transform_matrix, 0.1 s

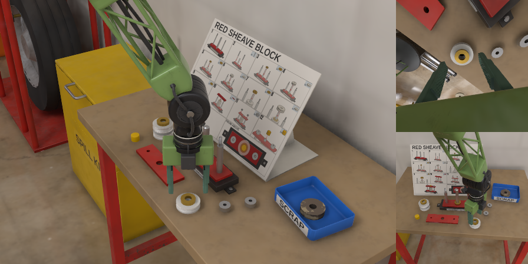R 824 -191 53, 0 0 -100, 95 -31 0, 69. Base. Camera 521 -1070 857, 29 77 -57, 94 -34 1
matrix: 0.314 0.949 -0.001 0.824 0.949 -0.314 -0.001 -0.191 -0.001 -0.001 -1.000 0.053; gripper: 0.069
base: 0.000 0.000 0.000

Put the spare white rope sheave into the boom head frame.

matrix: 0.314 0.949 -0.001 0.824 0.949 -0.314 -0.001 -0.191 -0.001 -0.001 -1.000 0.045
